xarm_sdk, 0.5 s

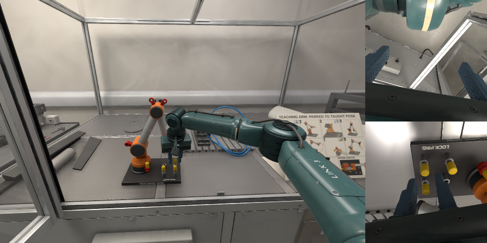R 622 -234 108, 27 -5 -96, 19 98 0, 28. L 152 209 419, 1 11 -99, 11 99 11, 110. Base. Head -24 19. Camera 114 -39 463, 86 -39 -32, -41 -91 0
right.set_servo_cartesian([621.7, -233.8, 108.4, -180.0, 15.9, 169.1])
right.set_gripper_position(216)
left.set_servo_cartesian([152.4, 209.1, 418.7, 173.4, 0.1, 173.4])
left.set_gripper_position(850)
base.move(0.0, 0.0, 0.0)
head.move(-24.4, 18.9)

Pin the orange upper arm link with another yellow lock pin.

right.set_servo_cartesian([632.3, -237.3, 67.6, -180.3, 15.2, 168.9])
left.set_servo_cartesian([152.3, 209.3, 418.5, 173.5, 0.1, 173.5])
base.move(-0.1, 0.0, 0.0)
